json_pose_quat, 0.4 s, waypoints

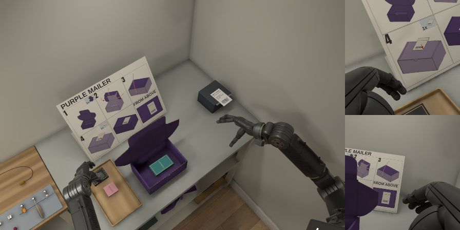R 533 -201 221, 26 59 -77, 96 -7 28, 81, tips 13 -10 103, 18 89 104, 3 90 105, -11 90 102, -24 88 86. L 697 285 69, 5 -41 -91, -99 -12 0, 60, tips 12 -3 105, 19 -76 106, 6 -75 106, -8 -34 55, -18 -33 50. Base. Camera 202 247 1101, 47 -30 -83, -50 -86 2
{"right": {"position": [0.533, -0.201, 0.221], "rotation": [0.118, -0.657, -0.672, -0.321], "gripper": 0.081, "thumb": [0.013, -0.010, 0.103], "index": [0.018, 0.089, 0.104], "middle": [0.003, 0.090, 0.105], "ring": [-0.011, 0.090, 0.102], "little": [-0.024, 0.088, 0.086]}, "left": {"position": [0.697, 0.285, 0.069], "rotation": [0.140, 0.732, -0.648, 0.157], "gripper": 0.060, "thumb": [0.012, -0.003, 0.105], "index": [0.019, -0.076, 0.106], "middle": [0.006, -0.075, 0.106], "ring": [-0.008, -0.034, 0.055], "little": [-0.018, -0.033, 0.050]}, "base": [0.000, 0.000, 0.000]}

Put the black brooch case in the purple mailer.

{"right": {"position": [0.532, -0.201, 0.222]}, "left": {"position": [0.698, 0.284, 0.017], "rotation": [0.138, 0.745, -0.633, 0.159], "thumb": [0.013, -0.003, 0.105], "index": [0.020, -0.076, 0.106], "middle": [0.006, -0.075, 0.105], "ring": [-0.009, -0.034, 0.056]}}
